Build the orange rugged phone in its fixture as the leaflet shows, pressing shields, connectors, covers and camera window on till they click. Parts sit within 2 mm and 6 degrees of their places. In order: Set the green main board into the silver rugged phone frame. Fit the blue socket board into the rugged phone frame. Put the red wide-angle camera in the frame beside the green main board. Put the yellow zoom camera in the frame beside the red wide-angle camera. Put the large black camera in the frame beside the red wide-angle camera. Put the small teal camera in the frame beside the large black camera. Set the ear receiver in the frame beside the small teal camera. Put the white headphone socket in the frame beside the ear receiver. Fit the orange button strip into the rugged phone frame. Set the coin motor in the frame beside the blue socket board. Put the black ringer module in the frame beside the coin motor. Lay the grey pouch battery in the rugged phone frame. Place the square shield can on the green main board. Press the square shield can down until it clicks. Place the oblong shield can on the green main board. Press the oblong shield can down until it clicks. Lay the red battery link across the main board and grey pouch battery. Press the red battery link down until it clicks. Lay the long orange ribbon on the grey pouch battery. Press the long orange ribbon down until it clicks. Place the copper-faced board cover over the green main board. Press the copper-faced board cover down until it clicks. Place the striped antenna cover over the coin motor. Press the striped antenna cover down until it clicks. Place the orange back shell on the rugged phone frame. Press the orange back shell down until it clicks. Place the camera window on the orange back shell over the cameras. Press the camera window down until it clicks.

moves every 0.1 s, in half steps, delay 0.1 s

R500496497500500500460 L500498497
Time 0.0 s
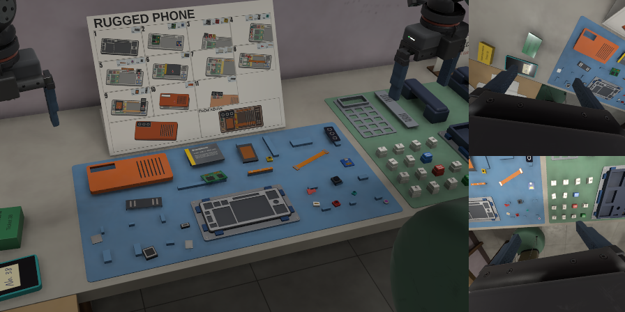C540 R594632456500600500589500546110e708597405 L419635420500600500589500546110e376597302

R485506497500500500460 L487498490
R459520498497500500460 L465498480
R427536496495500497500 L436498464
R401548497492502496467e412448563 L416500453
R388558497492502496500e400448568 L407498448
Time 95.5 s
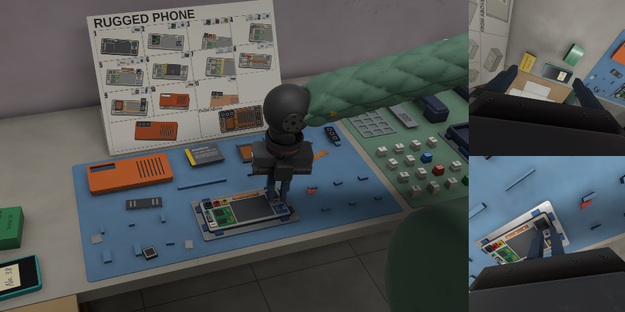C540 R530685438500600502600500505014e652597442 L379635399500600500589500546110e369603274

R434470456500486500516e422480519
R410476439500480500500e393478522
R394484429500478500500e370484522
R390492425497476500500e362492519
R393496428498476501500e365498513
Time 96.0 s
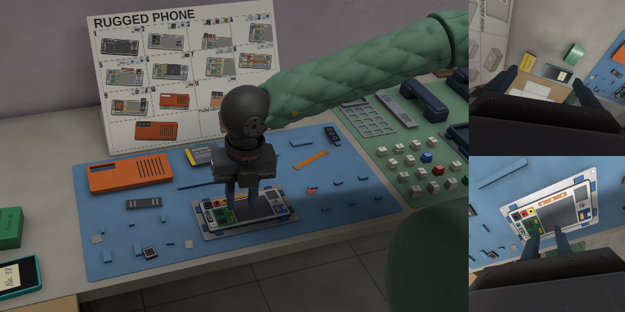C540 R507680423501600501598499522030e626591446 L379635399500600500589500546110e369603275

R392498426498476501500e363502508
R393500428498476501500e364508502
R394504429498476501500e363512495
R406510438498480501500
R431514451498486501500
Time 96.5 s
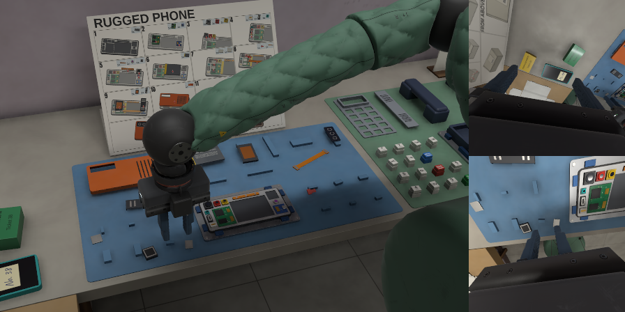C540 R478682405501600500591499542030e592591446 L379635399500600500589500546110e369603275

R462516470498490501500
R485512489
R499508498501500502500
hold
hold
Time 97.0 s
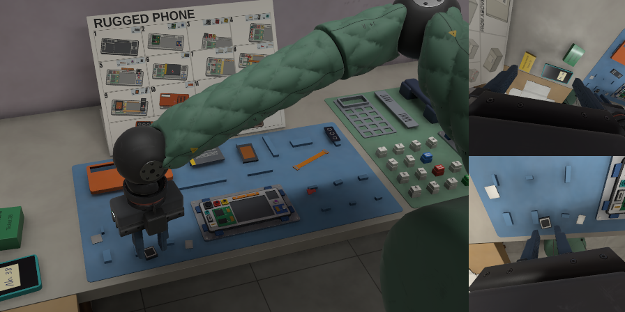C540 R473685401500600500589500546030e585593446 L380635399500600500589500546110e369603275

hold
hold
R504514499
R504526499
R503524500
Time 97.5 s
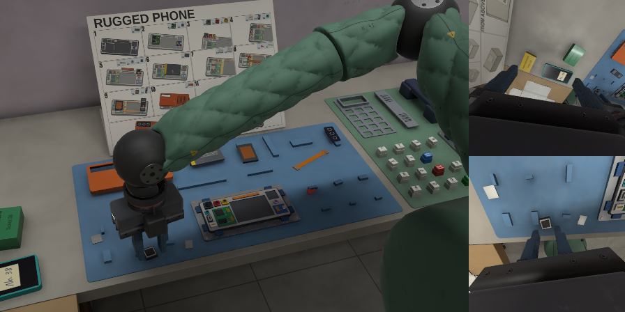C540 R473688401500600500589500546030e585595446 L379635398500600500589500546110e369603275

R501508502
R502500499
hold
R502498499500500500488
R503498500
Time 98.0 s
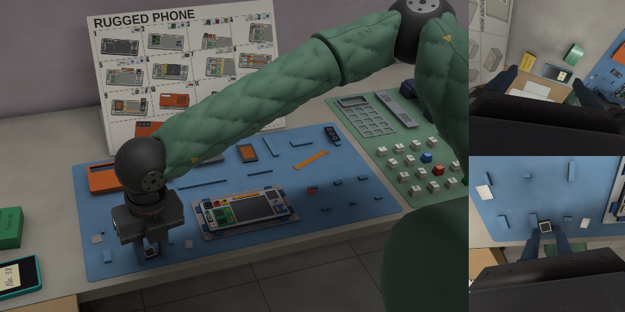C540 R473690401500600500589500546030e584596446 L379635398500600500589500546110e369603275

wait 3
R502498499
hold
hold
R502490499e493498498
R507480502
R526462515500502500500
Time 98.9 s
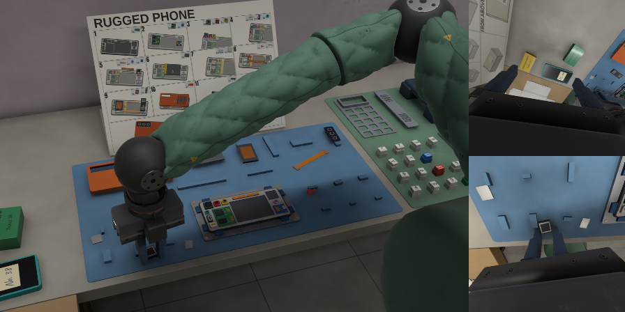C540 R473689401500600500589500546021e585594446 L379635399500600500589500546110e369603275

R553452532500504500500
R583456553500506500500
R603468567500508500500e618496511
R613482573500510500500e624500505
R613492573499510498500e623508501
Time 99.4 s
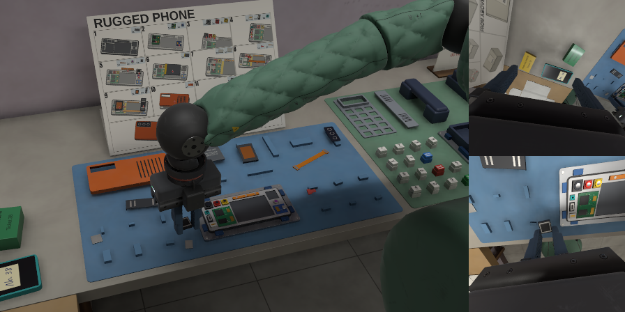C540 R494680415500600500591500540021e611591447 L380635399500600500589500546110e369603275

R611496574499510498500e622516497
R609498571500508500500e616522492
R610504572500510500500e616522486
R606514568499510498500e604528484
R589522556500508497500e581532487
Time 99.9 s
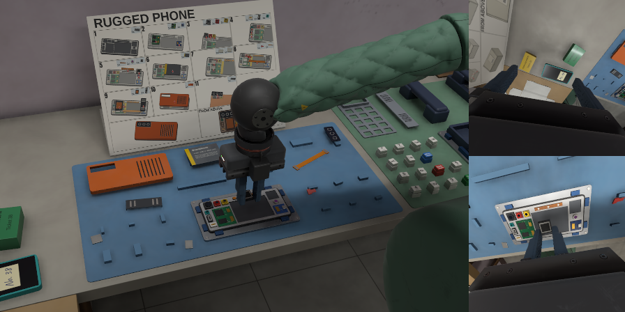C540 R522681434500600499595501532021e645595444 L379635398500600500589500546110e369603274

R560524538502504499500e546528493
R532522520e517518499
R511516507e500512503
hold
R500500497
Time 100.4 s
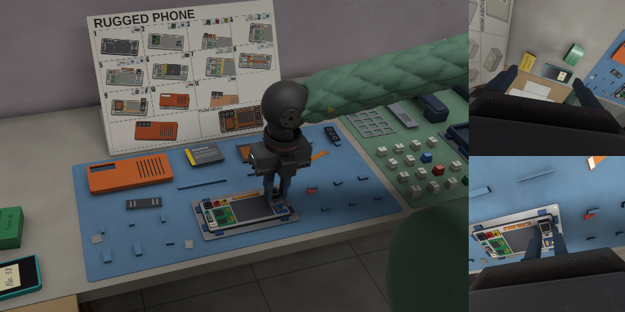C540 R530687439501600499595500530021e652599442 L379635399500600500589500546110e369603274

hold
hold
hold
R500500500
hold
R503500500
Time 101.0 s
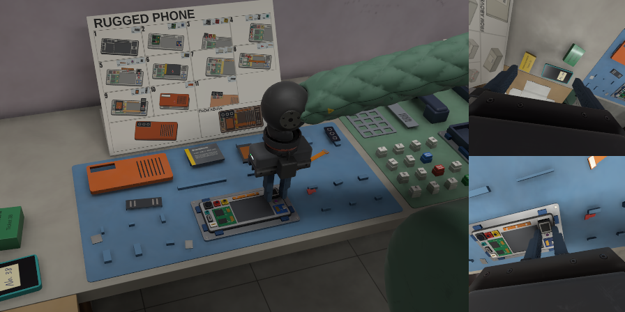C540 R530687439501600499595500530021e652599442 L379635399500600500589500546110e369603274

R503500500
R502502499
R502502499
hold
hold
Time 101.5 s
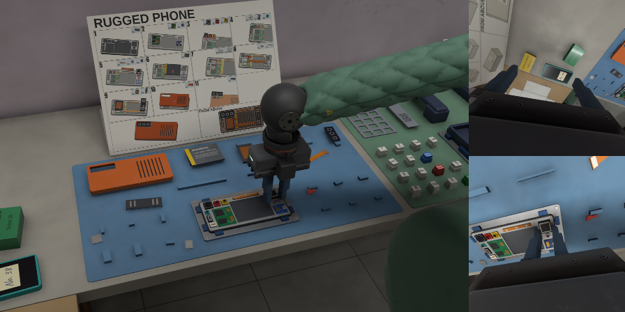C540 R530688439501600499595500530021e652599442 L379635399500600500589500546110e369603274

R503498497500500500510
R502498499500500500504
hold
R503488500
R500478503
R483472517
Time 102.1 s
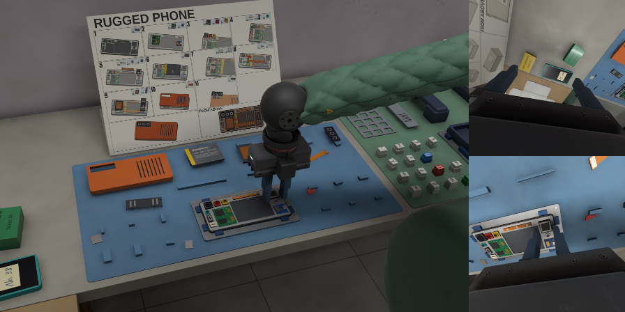C540 R530686439501600499595500530025e652599442 L379635399500600500589500546110e369603274

R461470535501498502540
R438476557500498500540e432492518
R422486573500496500540e411496522
R415494579501496502533e404504523
R413496580501496502500e403512521
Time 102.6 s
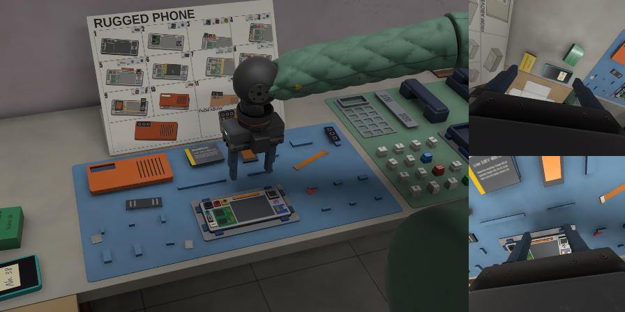C540 R513681454501600499595500533084e636596446 L379635399500600500589500546110e369603275

R415498582e399518519
R418504576501496502500e401520515
R435510562
R455514543
R480514522
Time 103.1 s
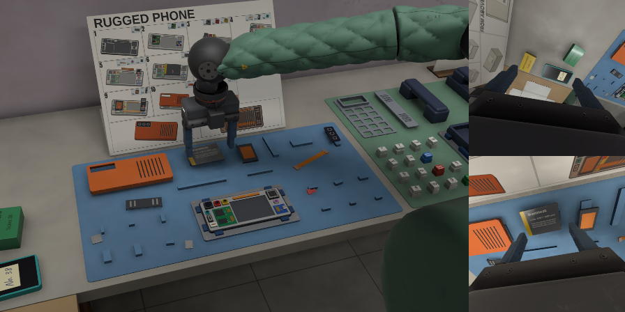C540 R495684472500600499594500535084e616600449 L379635399500600500589500546110e369603274

R495510507
R503506500
hold
hold
hold
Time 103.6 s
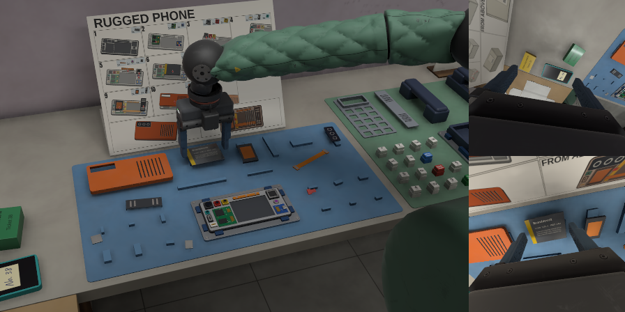C540 R493686473500600500594500535084e615601450 L379635398500600500589500546110e369603274

R503504500
R503510500
R503512500
R502506499
hold
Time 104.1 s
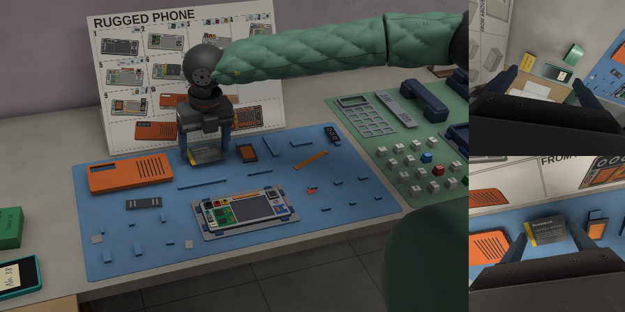C540 R493688473500600500594500535084e615602450 L379635399500600500589500546110e369603274

hold
R502496499500500500489
hold
R503498500
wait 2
R502500499501500502496
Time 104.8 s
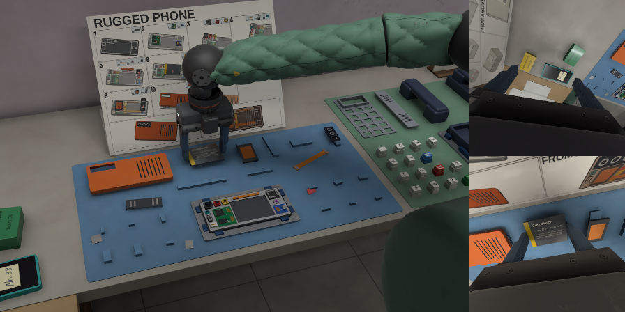C540 R493688473500600500594500535076e615602450 L379635399500600500589500546110e369603274

hold
hold
R502492499
R505482496
R518466477
R531458453e522478495
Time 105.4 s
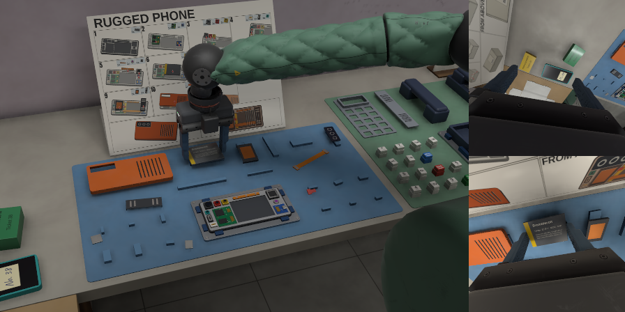C540 R494686473500600500594500535075e617601450 L379635399500600500589500546110e369603274

R546462427499502498500
R556474409497504500500
R563490401497504500500e552494493
R563496401497504500500e548492491
R561502402
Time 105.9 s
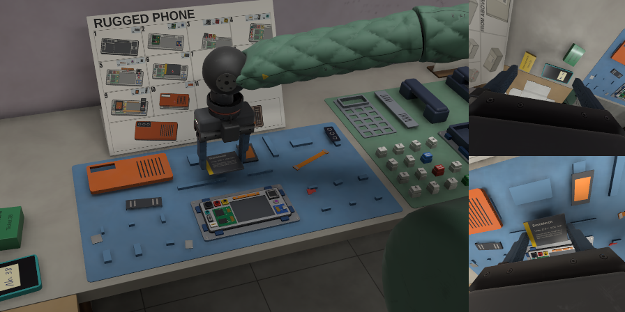C540 R506680452499600500594501533075e631595447 L380635398500600500589500546110e369603274

R561510405497504500500
R550518422
R535526445e511514501
R520526471
R507518489
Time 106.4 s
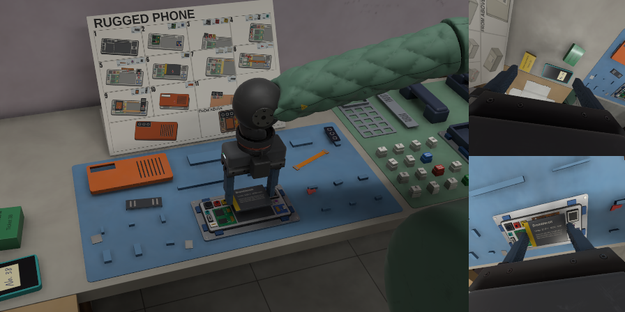C540 R518684432500600499595501531075e640596445 L379635398500600500589500546110e369603274

hold
hold
hold
R504498499
R504498499499502498500
R503500497
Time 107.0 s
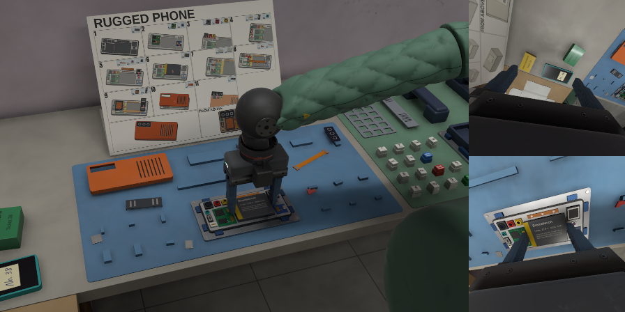C540 R519686432500600498595501531075e640597445 L379635399500600500589500546110e369603274

R502500499500500500500
R502500499
R503500500
hold
hold
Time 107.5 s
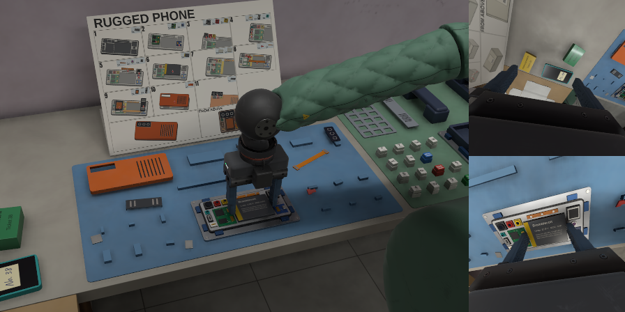C540 R519687432500600498595500530075e640597446 L379635399500600500589500546110e369603274

R502498499
hold
hold
hold
hold
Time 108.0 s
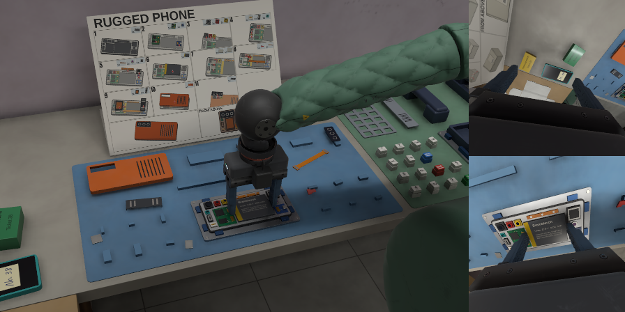C540 R519687432500600498595500530075e640597446 L379635399500600500589500546110e369603274

hold
R502498499500500500510
R502498499500500500504
hold
hold
R504498499
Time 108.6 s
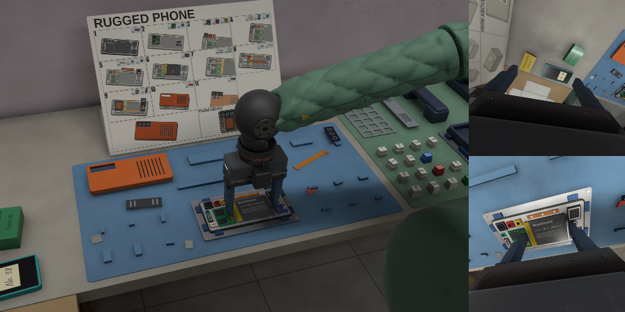C540 R518687432500600498595500530079e639597446 L379635399500600500589500546110e369603274

hold
hold
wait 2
R502488499
R499478498500502500500
R475474492500516500500
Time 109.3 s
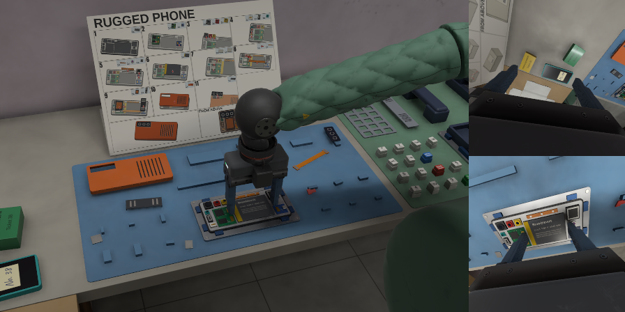C540 R518685432501600498595500530079e640596445 L379635399500600500589500546110e369603274

R447474484500532500460e437482509
R417476476500548500460e404476510
R395478471502560499460e380476509
R387488467502566499477e367484507
R385494466503568500500e368488501
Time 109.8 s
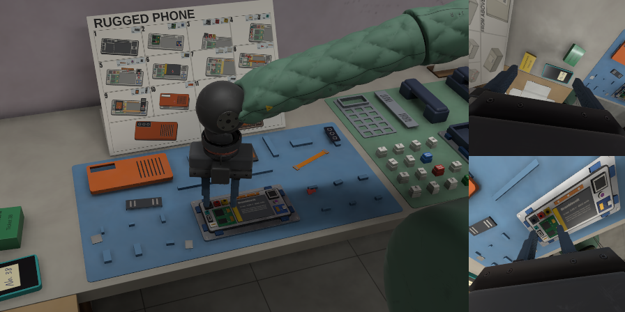C540 R496680426501600498599499486027e616590447 L379635399500600500589500546110e369603274

R388496466501568502500e370492494
R388498466501568502500e370494488
R388496466501568502500e371496483
R388498466501568502500e371498477
R389504467501566502500e373504473
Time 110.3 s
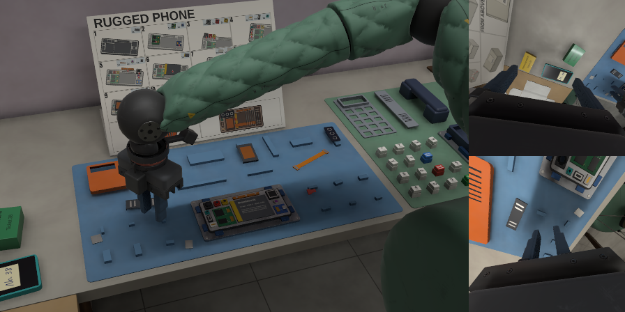C540 R466680417500600499573499432027e584586443 L379635399500600500589500546110e369603275

R389512467501566502500e375510469
R412518472501554502500
R439520480501538502500
R472516492501520502500
R492512496
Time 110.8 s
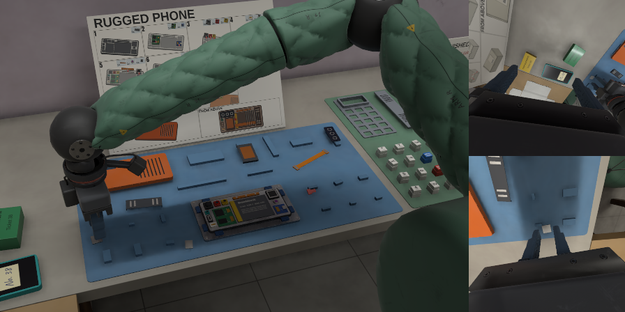C540 R446685412500600500539500408027e563587437 L379635399500600500589500546110e369603275

R503504500
R503500500
hold
hold
R502510499
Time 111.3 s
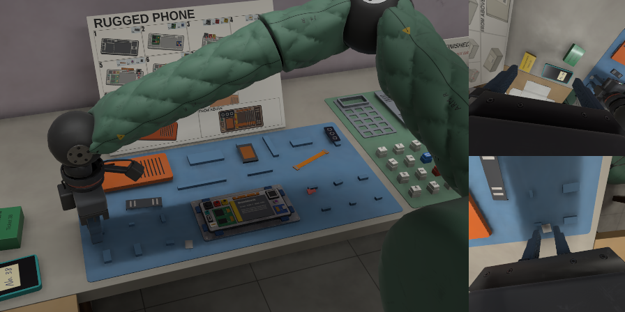C540 R446686412500600500539500408027e562587437 L379635398500600500589500546110e369603275

R500522500
R500522500
R503510500
hold
hold
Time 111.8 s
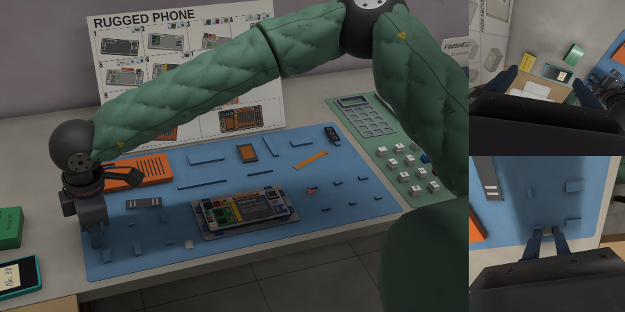C540 R445691412500600500539500408027e561590438 L379635399500600500589500546110e369603275

R502496499500500500489
hold
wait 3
R504498499500500500496
hold
hold
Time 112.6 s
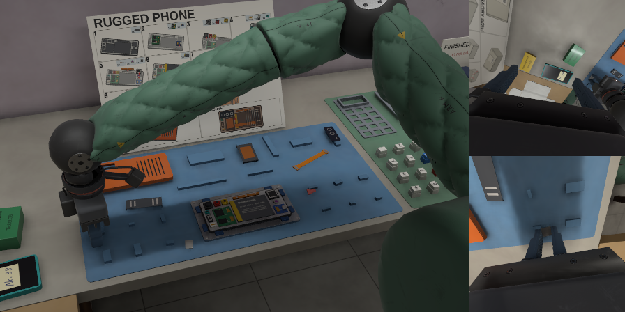C540 R445690412500600500539500408019e561590438 L379635399500600500589500546110e369603275

R502496499
hold
hold
hold
R502496499
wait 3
R502488499
R506478501500498500500
R526464507500482500500
R553454513500462500500
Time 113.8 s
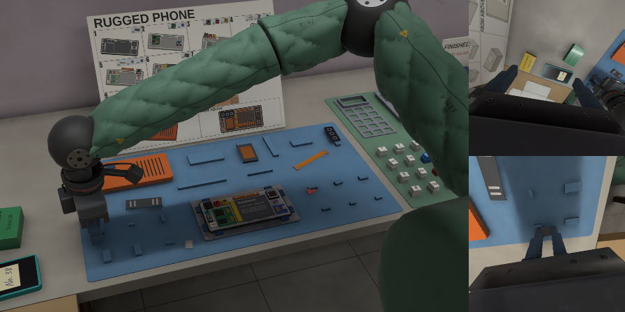C540 R447687412500600500544500410019e564588438 L379635399500600500589500546110e369603275

R582456523498442501500e575494524
R601468528500428500500
R611482530500422500500
R610494528500420500500
R610498528499418498500e603526523
